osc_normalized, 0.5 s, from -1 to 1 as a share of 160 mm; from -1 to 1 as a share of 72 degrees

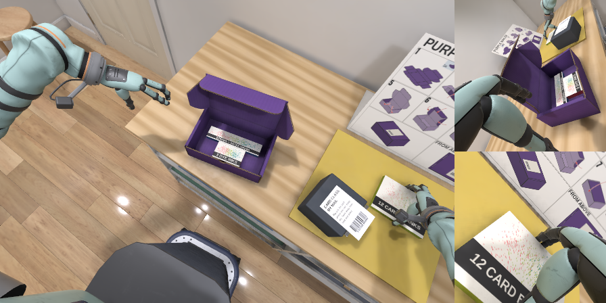R 572 -471 818, 0 0 -100, 98 -17 0, 81, tips 13 -21 98, 18 98 98, 3 99 99. L 461 243 993, 10 -18 -98, -49 85 -21, 81, tips 13 8 104, 18 -85 106, 4 -87 105. Base. Camera 269 -61 1440, 34 16 -93, 44 -90 1

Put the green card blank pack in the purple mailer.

[0.002, -0.002, 0.155, 0.000, 0.000, 0.000, -1.00, 0.000, 0.000, 0.000, 0.000, 0.000, 0.000, 0.000, 0.000, 0.000, 0.000, 0.000, 0.000, 0.000, 0.000, 0.000, -1.00, 0.000, 0.000, 0.000, 0.000, 0.000, 0.000, 0.000, 0.000, 0.000, 0.000, 0.000, 0.000]
